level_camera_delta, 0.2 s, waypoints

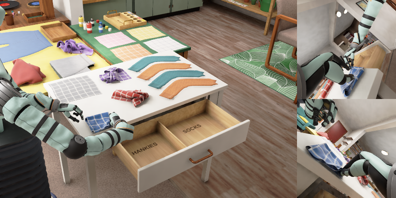R -164 982 1274, -22 79 57, -28 -61 74, 0, tips 12 34 106, 14 45 106, 6 37 54. L -314 940 1243, 56 83 0, -83 56 0, 6, tips 13 -26 104, 13 -53 105, 6 -36 63. Base. Camera 1853, 1 55 84, 100 -2 0

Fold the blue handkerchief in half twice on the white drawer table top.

R500499500501500500504t501492499i499509500m500499507 L500500500500501499501t500500500i500500500m500500500 B500500500
